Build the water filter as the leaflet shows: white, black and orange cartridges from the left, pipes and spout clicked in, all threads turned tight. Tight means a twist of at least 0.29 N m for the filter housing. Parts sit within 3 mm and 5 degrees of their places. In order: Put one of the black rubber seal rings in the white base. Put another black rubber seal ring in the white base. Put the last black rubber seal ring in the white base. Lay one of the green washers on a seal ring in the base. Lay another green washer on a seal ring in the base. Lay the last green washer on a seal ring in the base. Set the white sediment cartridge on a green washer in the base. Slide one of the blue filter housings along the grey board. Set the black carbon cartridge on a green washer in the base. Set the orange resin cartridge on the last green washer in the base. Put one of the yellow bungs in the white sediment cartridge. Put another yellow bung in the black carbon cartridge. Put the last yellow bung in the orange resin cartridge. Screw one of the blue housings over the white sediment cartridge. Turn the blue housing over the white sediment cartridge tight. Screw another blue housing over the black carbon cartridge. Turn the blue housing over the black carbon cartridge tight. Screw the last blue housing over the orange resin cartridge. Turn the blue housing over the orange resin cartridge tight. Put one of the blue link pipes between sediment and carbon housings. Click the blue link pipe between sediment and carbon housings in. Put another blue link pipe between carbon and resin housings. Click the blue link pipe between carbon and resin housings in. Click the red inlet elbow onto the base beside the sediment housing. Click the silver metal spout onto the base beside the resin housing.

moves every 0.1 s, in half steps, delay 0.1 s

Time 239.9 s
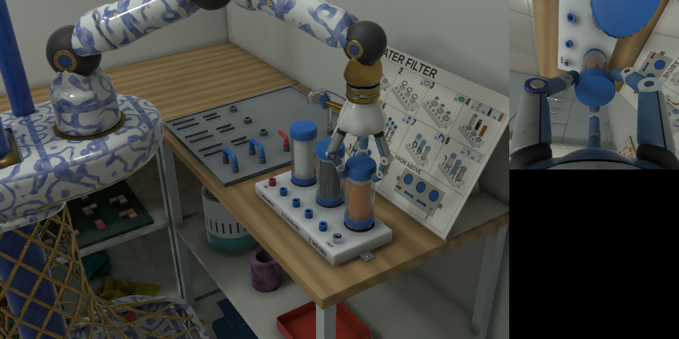C531 R541654500500600500599500514053t500467646i532516647m470518646e475576544

R502500496499608501500
R502500496499608501500
R500500494499606499500
R499500496499606499500
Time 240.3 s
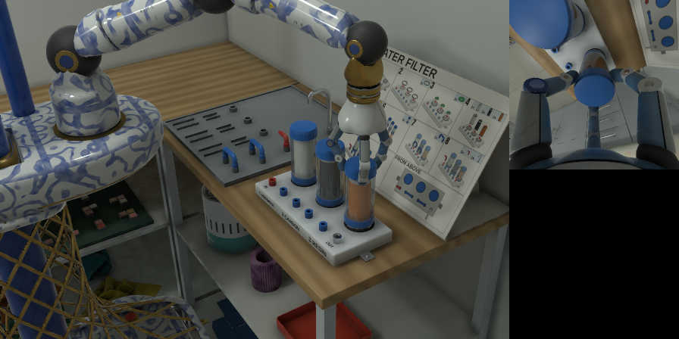C531 R541654500500600500579500439053t500466646i531516646m470517646e476579547

R499500496500608500500
R499500493500608500500i480495494m515492495e507516510
R499500493500608500500
R497500494499606501500
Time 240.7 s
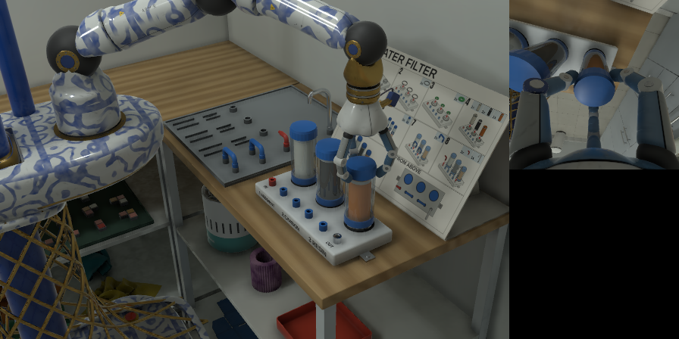C531 R541655500501600500511500401053t500465646i531516646m469516646e477581549

R497500494499606501500
R497500494500608500500
R497500494500608500500
R496502496499608501500i483494495m518493495e505514512
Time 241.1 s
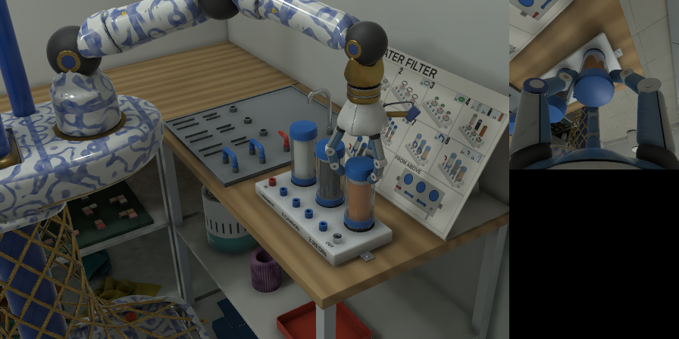C531 R541655500500600500437500422053t500466646i530517646m468516646e478583551

R496502496499608501500
R496500496499606501500
R496500496500600500500
R496502496500564500500
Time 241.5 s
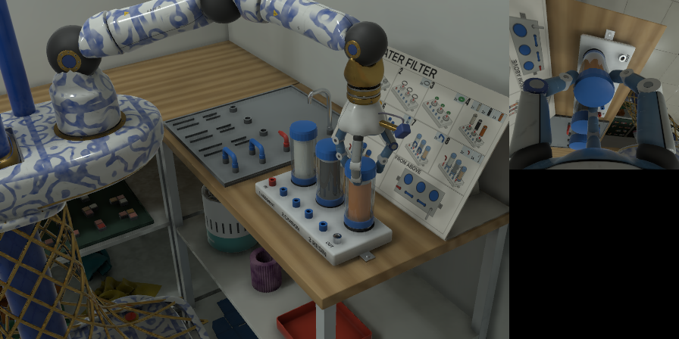C531 R541655500500600500400500491053t500466646i529517646m468516646e479585552

hold
Ri483492495m519493494
hold
Rt500511497i488494496m515495496
R496500496499496501500t500504499i496498499m505498499
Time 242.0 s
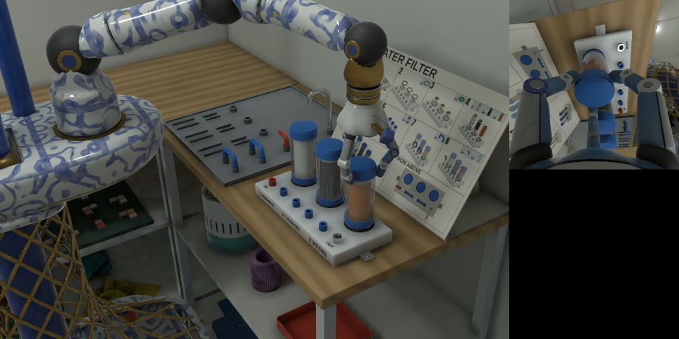C531 R541655500501600500402501519053t500466646i529517646m468516646e479586553

R496500496499494501500t500499500i500501500m499500500
R497502497500492500500t500499500i501501500m499501500
R497502497500484500500t500498500i502501500m499501500e501504501
R497500497500450500500t500498500i503501500m499502500
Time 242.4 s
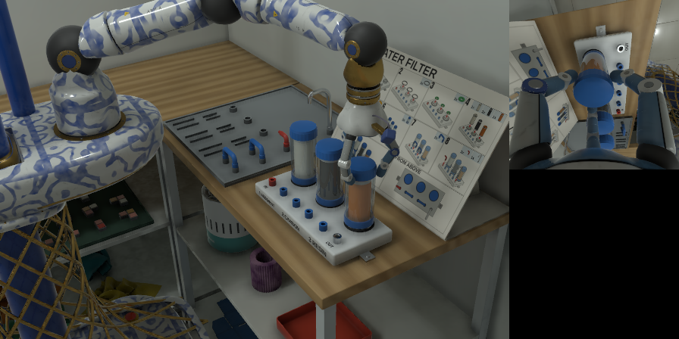C531 R541655500501600500401501515057t500464647i530518647m465516647e479586553

R499500499500416500500t500495500i505503500m497503500
R500500500500398500500t500495500m498504500
R500498500500394500500t500497500m499503500e497494497
R500500500500394500500i502501500m501502500
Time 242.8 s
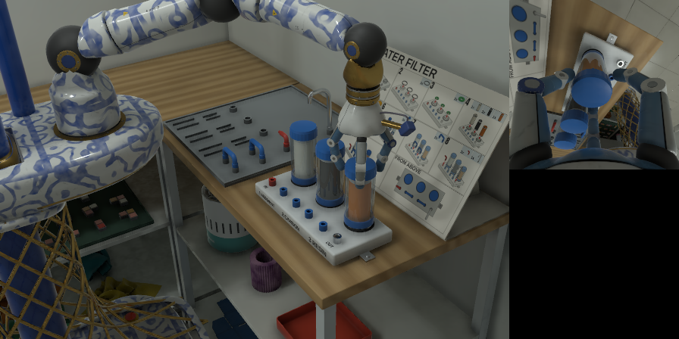C531 R541655500500600500411500454066t500459647i534520647m463520647e479585552

R499500501500394500500
R500498500500394500500
R500498500500394500500
R500500500500396500500
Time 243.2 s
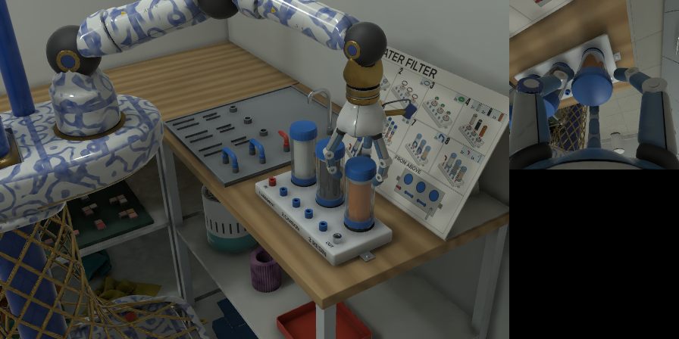C531 R541655500500600500470500405067t500458647i536521647m464521647e478582551

R500500500500396500500
R500498500500394500500e496492493
R500498500500394500500
R501500501500394500500
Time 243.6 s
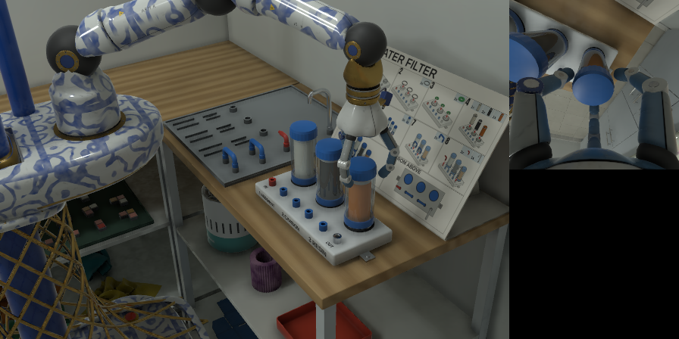C531 R541655500500600499547499412067t500458647i536521647m464521647e477580549

R500500500500394500500
R500500500500394500500
R500498500500396500500e496494490
R500498500500396500500
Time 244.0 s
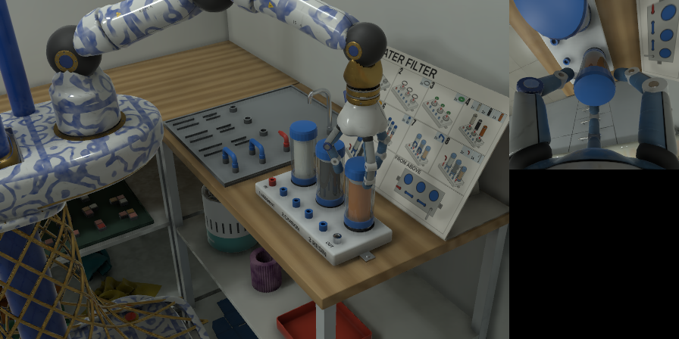C531 R541655500501600499596499471067t500458647i536521647m464521647e476577546

R500500503500394500500
R500500500500394500500
R500498500499396501500
R500498500499396501500
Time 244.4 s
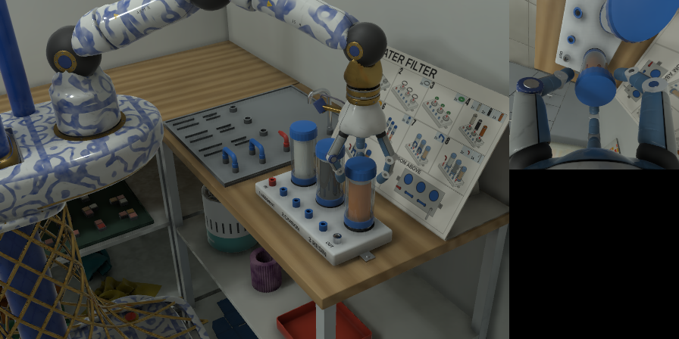C531 R541655500501600500588500547067t500458647i536521647m464521647e474576543

R499498501500394500500e495492491
R500500500500394500500
R501500501500402500500
R500498500500438500500
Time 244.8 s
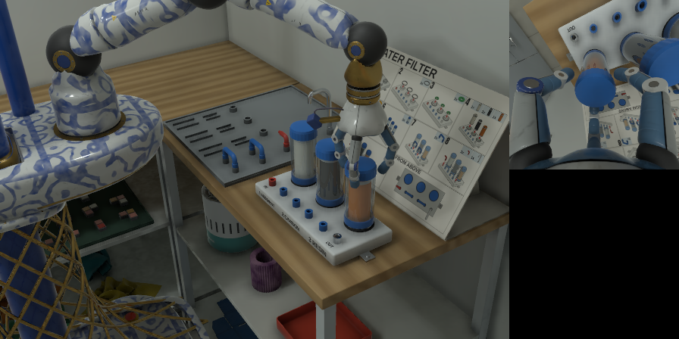C531 R541655500500600499529501596067t500458647i536521647m464521647e473574541

hold
hold
hold
Rt500505500i496497500m504497500
hold
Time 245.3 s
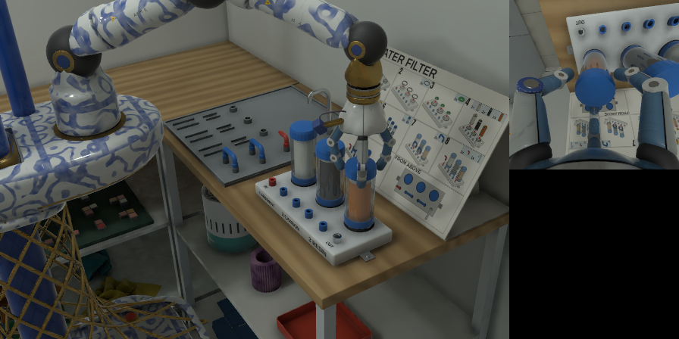C531 R541655500500600499512501599067t500458647i536521647m464521647e473574539

Rt500505500m504497500
Rt500505500i496498500m505498500
Rt500505500i496498500m505498500
Rt500505500i500501500m500501500
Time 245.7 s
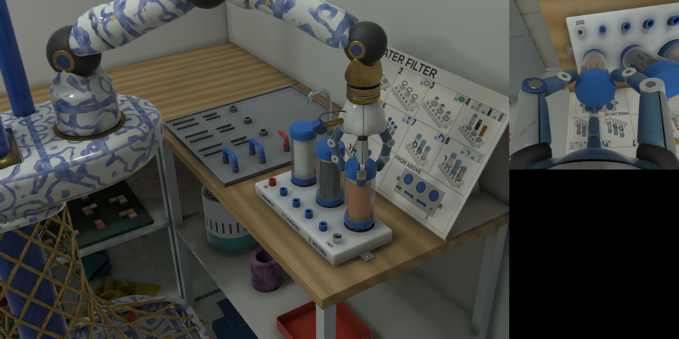C531 R541655500500600499512501599058t500464647i532518647m467519647e473574540

Rt500503499i496498499m504497499
Rt500507497i489494496m511493496
Rt500512496i482489494m518489494
R500500500t500513496m519489494
R500500500500524500500m518490494
R500500500500566500500
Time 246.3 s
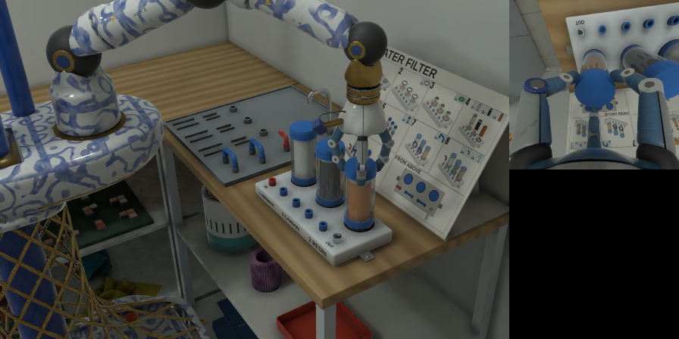C531 R541655500500600499514501599054t500467646i531517646m469518646e473574540

R499500499500596500500
R499500499500606500500i482492494m516489494
R501500499500606500500e507512520
R501500499500606500500
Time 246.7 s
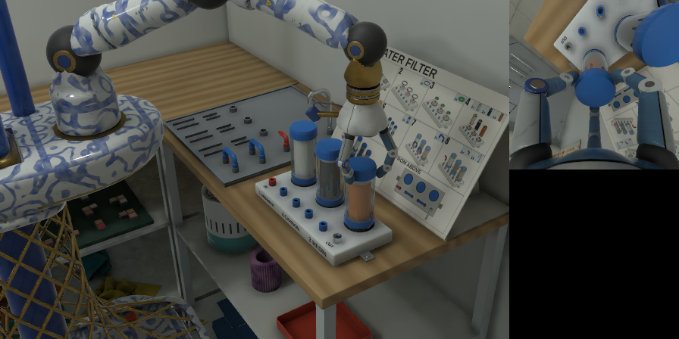C531 R541655500500600500574500567053t500467646i531517646m470518646e474575542

R501500499500606500500
R500500497500606500500
R500500497500608500500
R502500496499608499500
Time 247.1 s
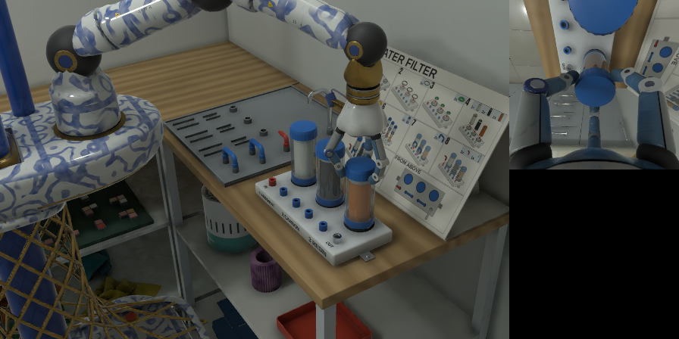C531 R541655500500600500600500494053t500467646i532517646m470518646e475577545

R502500496499606499500
R499500496500606500500i481494494m515490495e508514515
R499500496500608500500
R500502494499608501500
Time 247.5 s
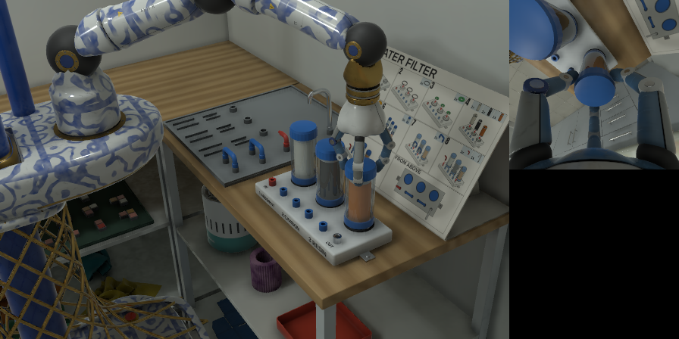C531 R541655500500600500566500425053t500466646i532516646m470517646e476579548

R500502494500608500500
R497502494499606499500
R497502494497606500500
R497502494499608501500e507516510
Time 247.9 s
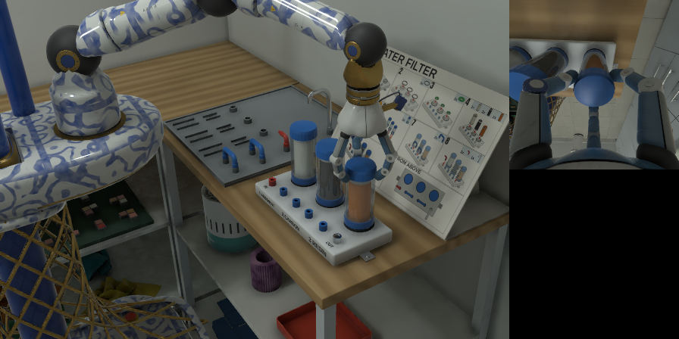C531 R541655501501600500492500400053t500465646i531516646m470517646e477581550

R497502494500608500500i482495495
R497502494500608500500
R496502496499608501500
R496502496499606501500e505516512
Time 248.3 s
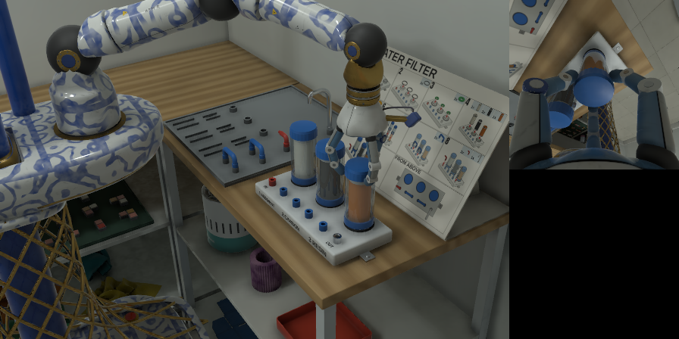C531 R541655500501600500423501437053t500465647i530516646m469516646e479584551

R496502496499606501500
R496502496500608500500
R496502496500584500500
R497502497499542501500i485494495m518492494
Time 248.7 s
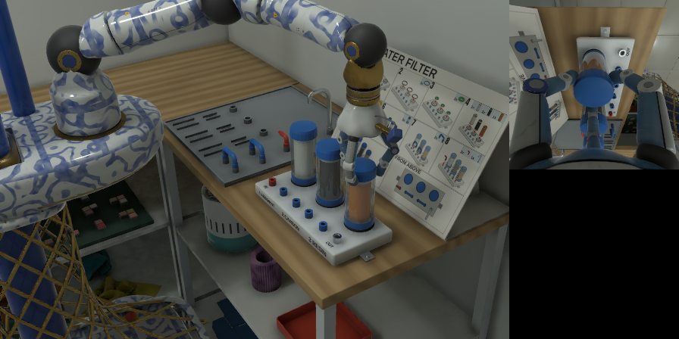C531 R541655500501600500400501509053t500465646i529517646m467516647e479586553

hold
hold
Ri486492496m519492494
R497502497500496500500t500507498i493496498m510496498
R497502497500494500500t500501500i499500500m500500501
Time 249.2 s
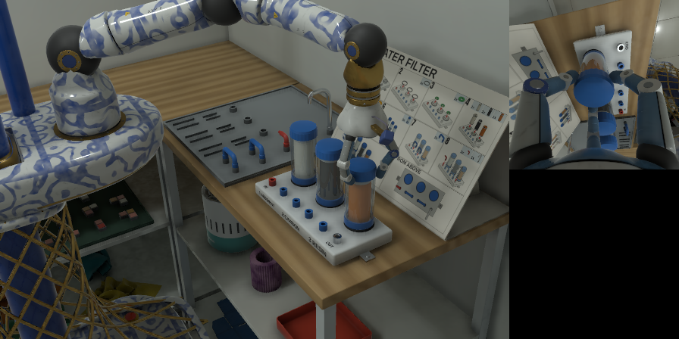C531 R541655500501600499402501520053t500466646i529517646m468516647e480587553

R497502497499492501500t500499500i501500500m499500500
R497502497499492501500t500498500i501501500m499501500
R497502500500470500500t500498500i502501500m499501500
R497500500500430500500t500498500i503501500m499502500
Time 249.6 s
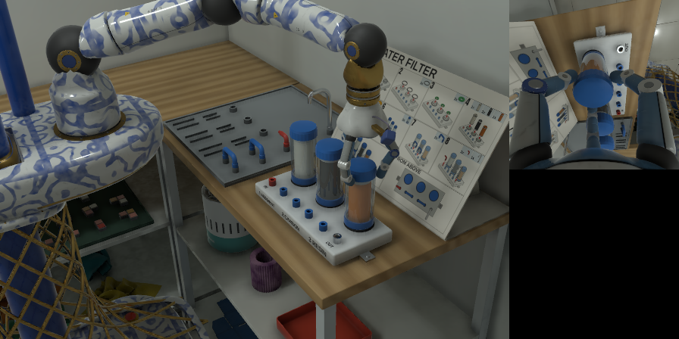C531 R541655500500600499401501515057t500463647i530518646m465516647e480587553

R500500500501404501500t500496500i505502500m498504499e497498494
R500498500500396500500t500496499i505502500m499503499
R500500500500394500500t500496499
R500498500500394500500t500499500m500501500
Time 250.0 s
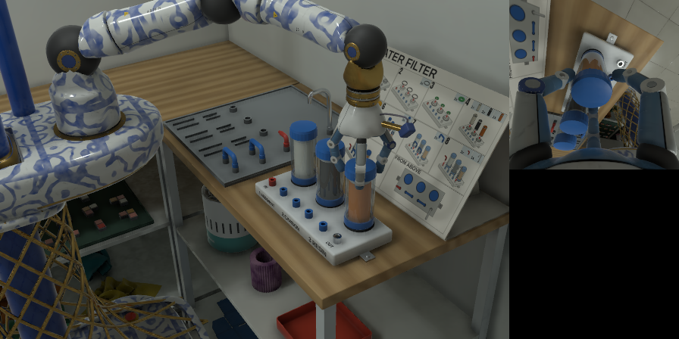C531 R541656500500600500411500455065t500459647i534520646m464519647e479585552

R500500500500394500500
R500498500500394500500e497492494
R500498500500394500500t500501500
R500500500500394500500
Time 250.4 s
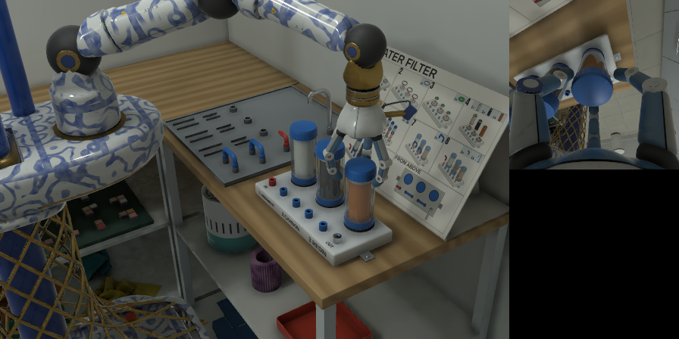C531 R541655500500600499470499405067t500458647i535521646m464520646e478582551

R500500500500396500500
R500498500500396500500
R501500501501394501500
R501498501500394500500e498494491
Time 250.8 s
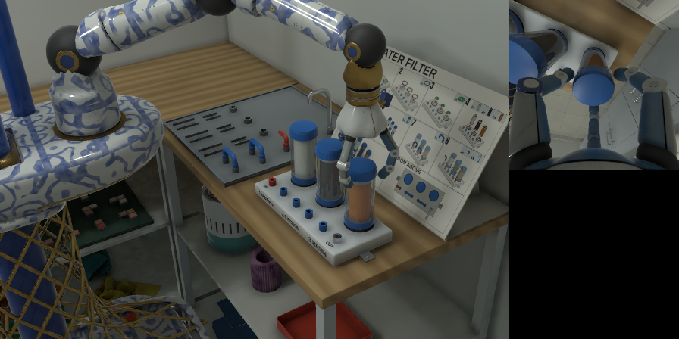C531 R541656500500600499546499411067t500458646i535521646m463520646e477580548

R500498500500394500500
R499500501500394500500
R500500500500396500500
R500498500500396500500
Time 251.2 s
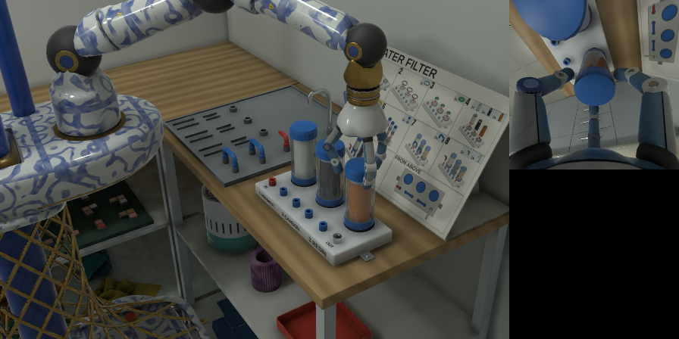C531 R541656500500600499596499471067t500458646i535521646m463520646e476578546

R501498501500394500500
R500500500500394500500e496494490
R500500500500396500500
R499500501500396500500
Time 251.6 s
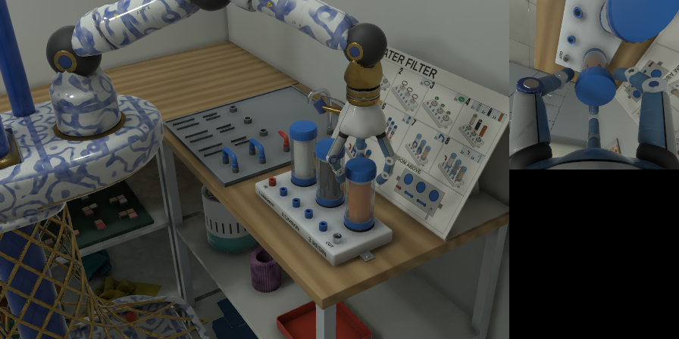C531 R541655500501600499588500547067t500458646i535521646m463520646e474576543

R500498500500394500500
R500498500500394500500
R500498500500418500500
R500498500500460500500
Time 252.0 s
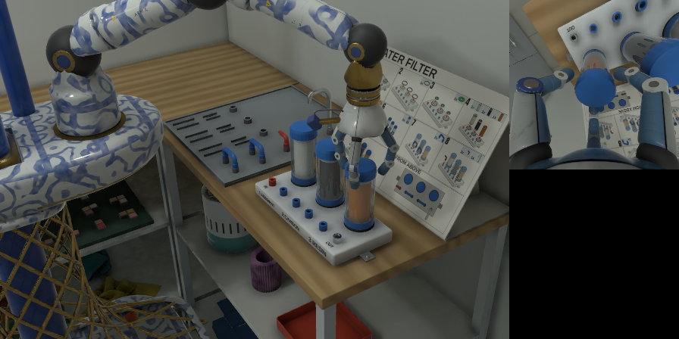C531 R541656500500600500529500596067t500458646i535521646m463520646e473574540

R500500500
hold
hold
hold
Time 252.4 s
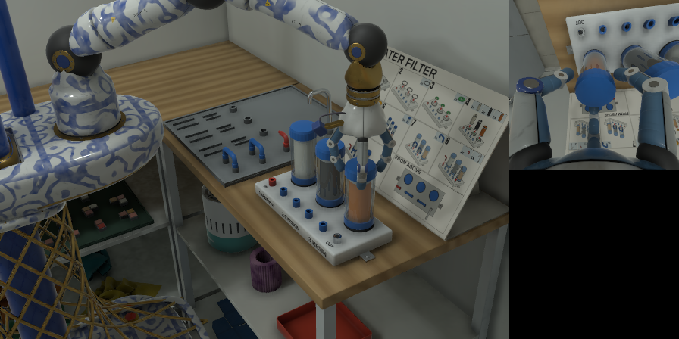C531 R541655500500600500512500599067t500458646i535521646m463520646e473574539

Rt500502500i498499500m503499500
Rt500505500i496498500m504498500
Rm504498500
Rt500505500i496498500m504498500
Rt500505500i496498500m504498500
Rt500505500i501500500m504498500
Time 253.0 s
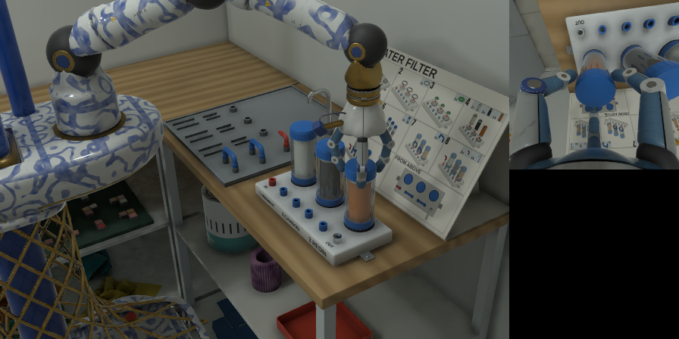C531 R541656500500600500512500599059t500463646i533519646m467519647e473574539

Rt500505500i501500500m500501500
Rt500502499i496497499m504498499
Rt500506498i489494497m509494497
Rt500509497i484491495m515491495
R500500500500506500500t500510497
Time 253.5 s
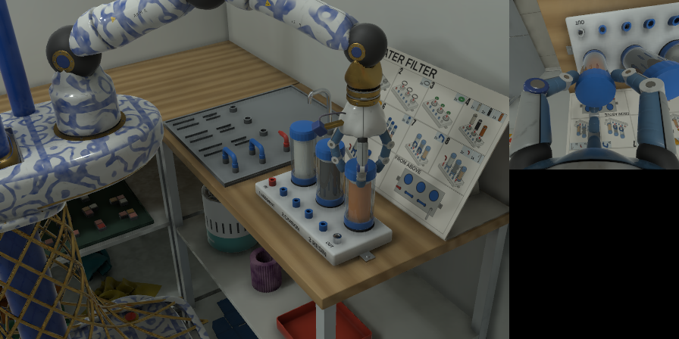C531 R541656500500600500512500599055t500467646i532518646m468518646e473574539

R500500500500544500500i486493496
R500500500500584500500e506506519
R500500500500604500500
R500500500500606500500
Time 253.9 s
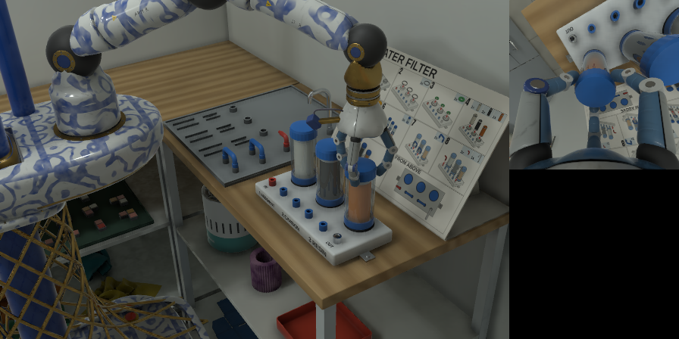C531 R541656500500600500551500586054t500467646i532518646m469518646e473575541

R500500497500608500500
R500500497500608500500
R500500497500606500500
R500500497500606500500i484495496m511492496e509514516
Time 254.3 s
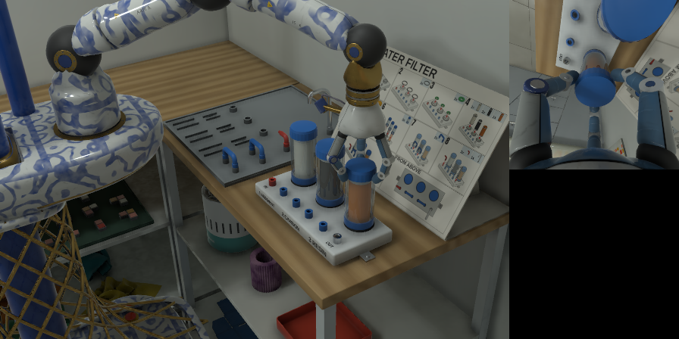C531 R541656500500600500597500524054t500467646i532517646m470518646e475576544

R500500497500608500500
R500500497499608501500
R500500497499608501500
R500500494500608500500
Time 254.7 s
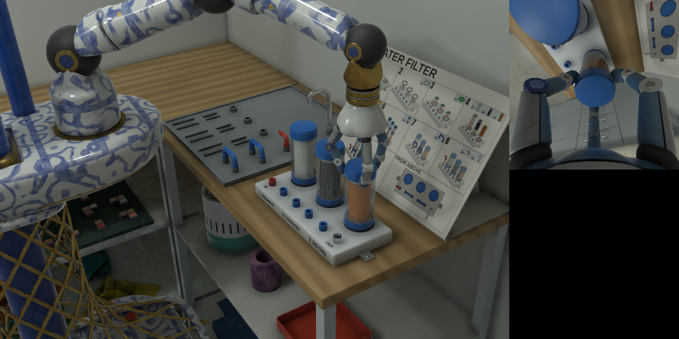C531 R541656500500600500585500447054t500466646i532517646m470517646e476579547

R499500496499606499500
R499500496499606501500
R497500494499608501500e508516512
R497500494500608500500
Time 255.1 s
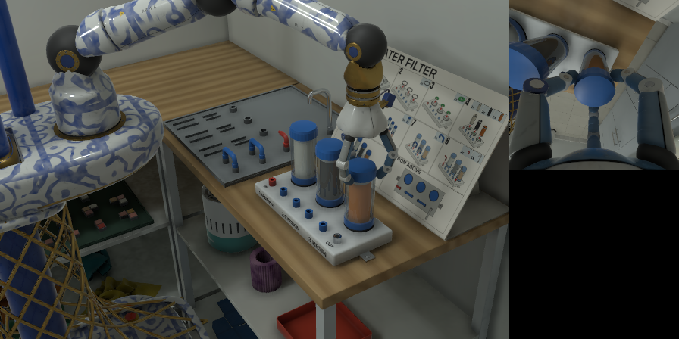C531 R541656501500600500521500402054t500465646i531517646m470516646e477580549

R497500494500606500500
R497502494499606501500
R496502496499608501500i486496496m512495497
R496500496499608501500e505516512
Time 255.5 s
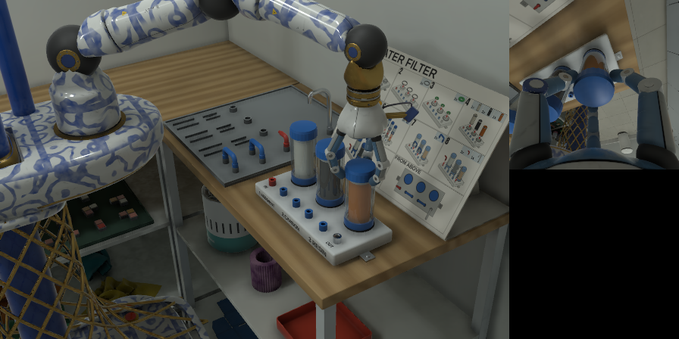C531 R541656500500600500445500416054t500465647i531517646m469516646e478583551

R496500496499608501500
R496502496499608501500
R496502493500608500500
R496500496500600500500i487499497m508487497
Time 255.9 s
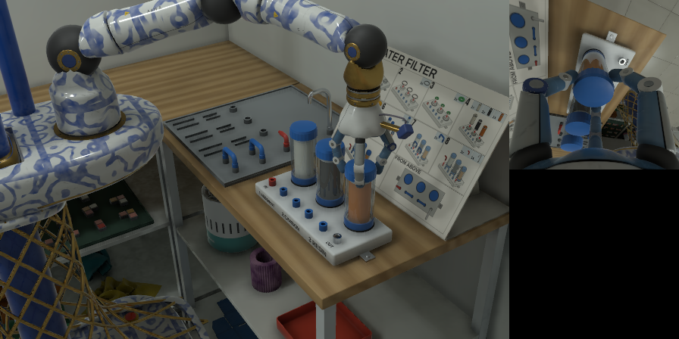C531 R541656500500600500402500480053t500465647i531514646m473522646e479586553

R497500497500566500500i486502497m505481496
R500502500500526500500i490503498m503477496
hold
hold
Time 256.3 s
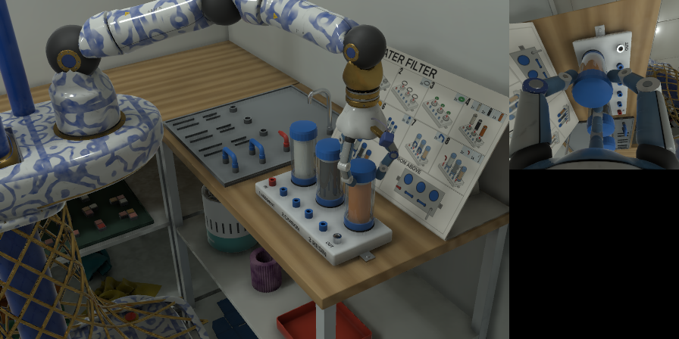C531 R541656500500600500402501518053t500464647i528514645m473523646e480587553

R500500500t500509497i492502498m507488497
R500498500t500503499i497500499m502495499
Rt500499500i500499500m500501500
R499494499t500499500i501500500m499501500
R499478499t500498500i501501500m498500500
R500462500t500498500i502501500m498500500e497492500
R500460500t500495500i506504500m494501500
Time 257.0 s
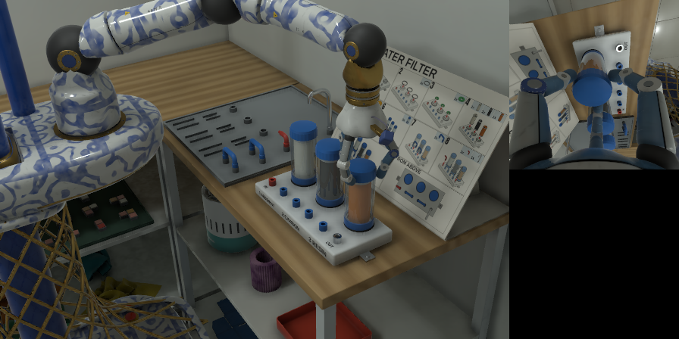C531 R541654500500600500402500519057t500462647i530515646m471525646e479586553

R501468501t500494500i507505501m492500500
R500480500t500496500i506505501m493498500
Rt500498500i504504501
Rm498498500
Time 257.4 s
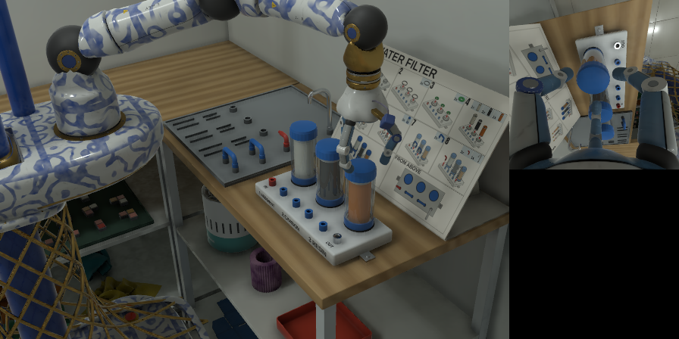C531 R541647500501600500402501519069t500457647i536519646m464525646e479584553

hold
R497498503500498500500t500503500i497499500m501497500
R485488516500486500500t500509500i492496500m507495500
R470478532500472500500t500512500i489494500m510493500
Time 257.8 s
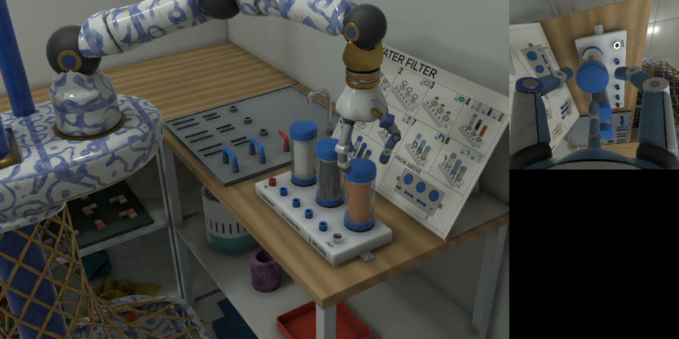C531 R540647500500600500401500517069t500458647i537521647m463522646e479583553

R461478543500450500500t500512500i489494500m510494500
R458484543499430499500t500512500i489494500m510494500
R452488548499422499500t500508500i493496500m507496500
R447490555499420501500t500510497i488493495m512493496e463448560
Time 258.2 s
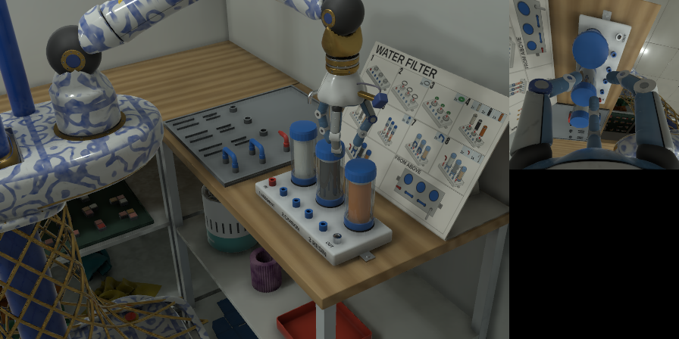C531 R532643509502600500403502476041t500473647i524514647m474515647e474573564

R443492562499420501500t500502500i498499500m501499500e456446558
R438494563500420500500t500501500i499499500m502499500e448442552
R436498566500418500500t500511496i487493494m513493494
R437500565499418501500t500501501i500500501m500500501
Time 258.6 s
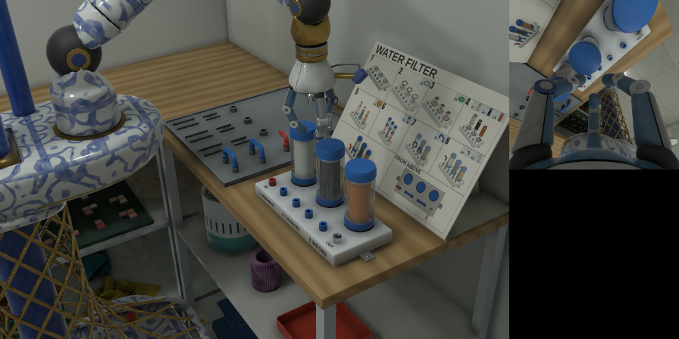C531 R519642522504600500433503426030t500477646i519511646m479512646e464561577

R438506563499418501500t500505499i493496498m506497498
R440510562500420500500t500494503i507504504m494503504
R438514563499420499500t500496501m496502502
R440518562497420500500
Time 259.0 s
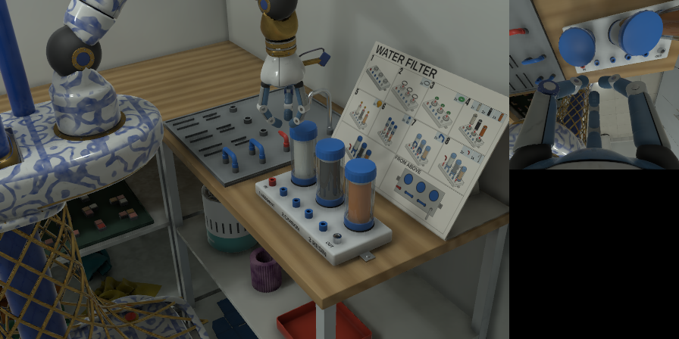C531 R506644536504600501487502401021t500481646i515509645m484509645e450548582

R441524563497420500500
R441528561497420500500
R443530559499420499500
R446532557499420499500e461476487
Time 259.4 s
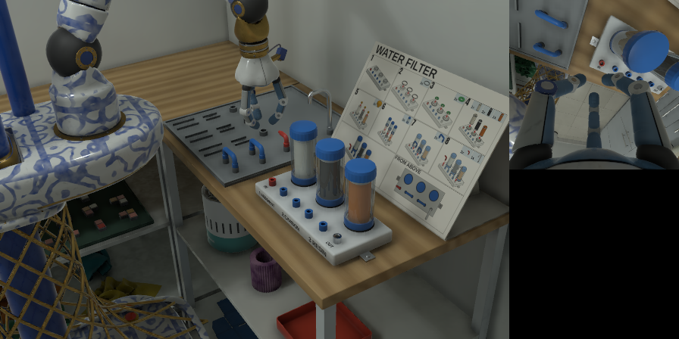C531 R493650549505600501546499411028t500478647i519511647m481511646e436539581

R451532550499422499500e471484489
R454532547499422499500
R455542546499424499500
R457554542497428500500
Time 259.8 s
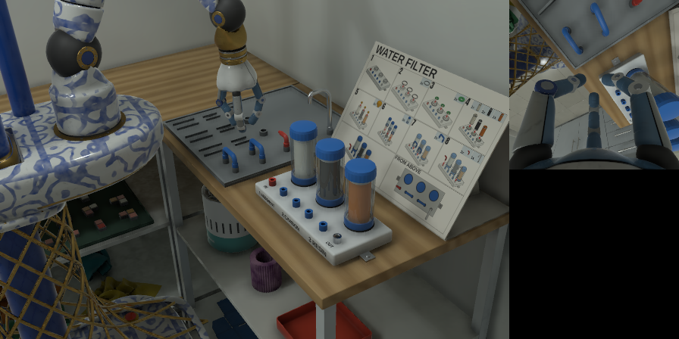C531 R482658560506600503587496452028t500478647i519511647m481511646e429534578

R469560531497434500500
R483560518499442499500
R493550507500464497500
R497534503
